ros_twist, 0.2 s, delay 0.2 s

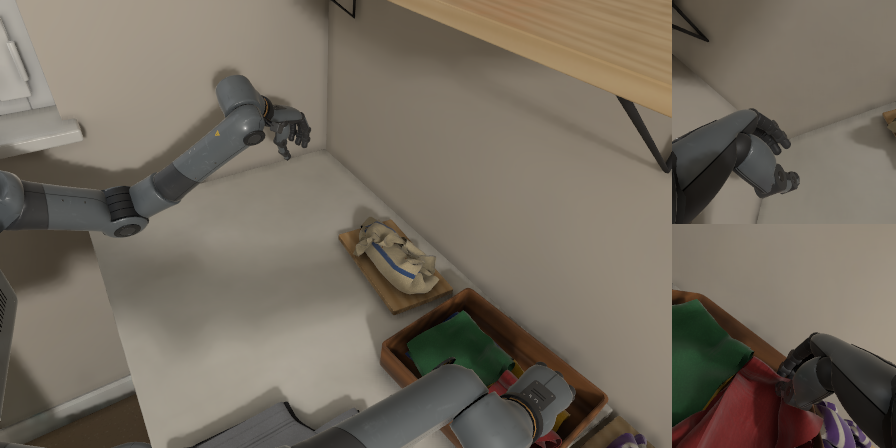R 859 -312 68, 41 11 -91, 88 23 42, 0, tips 17 42 121, 24 57 124, 6 58 125, -13 52 121. L 690 369 184, 18 10 -98, -83 -51 -21, 36, tips 17 -20 124, 26 -73 125, 6 -74 124, -15 -74 121. Camera 405 -538 740, 31 70 -64, 92 -38 3

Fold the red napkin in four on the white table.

right_twist: {linear: {x: 0.005, y: 0.033, z: -0.015}, angular: {x: 0.00, y: 0.00, z: 0.10}}
right_gripper: {position: 0.001}
right_thumb: {thumb_x: 0.000, thumb_y: 0.000, thumb_z: 0.000}
right_index: {index_x: 0.000, index_y: 0.000, index_z: 0.000}
right_middle: {middle_x: 0.000, middle_y: 0.000, middle_z: 0.000}
right_ring: {ring_x: 0.000, ring_y: 0.000, ring_z: 0.000}
left_twist: {linear: {x: 0.000, y: 0.000, z: 0.000}, angular: {x: 0.00, y: 0.00, z: 0.00}}
left_gripper: {position: 0.037}
left_thumb: {thumb_x: 0.000, thumb_y: 0.000, thumb_z: 0.000}
left_index: {index_x: 0.000, index_y: 0.000, index_z: 0.000}
left_middle: {middle_x: 0.000, middle_y: 0.000, middle_z: 0.000}
left_ring: {ring_x: 0.000, ring_y: 0.000, ring_z: 0.000}
